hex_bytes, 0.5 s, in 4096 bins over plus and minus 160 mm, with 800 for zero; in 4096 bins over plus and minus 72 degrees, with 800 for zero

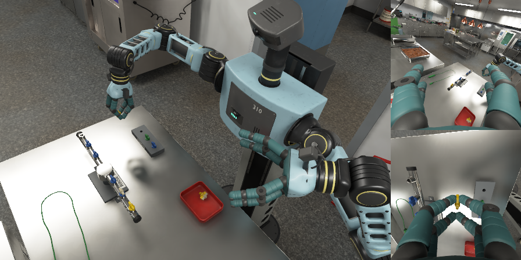R -234 739 816, -10 98 -16, 78 17 60, 0, tips 19 -5 130, 19 12 130, -19 5 130, -19 -5 130. L 118 447 354, -95 19 25, 20 -24 95, 112, tips 19 66 131, 19 -66 131, -19 -66 131, -19 66 131. Base. Camera 1738, 4 70 71, 100 -6 0

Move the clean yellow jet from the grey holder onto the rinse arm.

9202699616DE68C7F0FFF8008008008008008008008008008008008008017FC803800800800000800800800800800800800800800800800800800800800
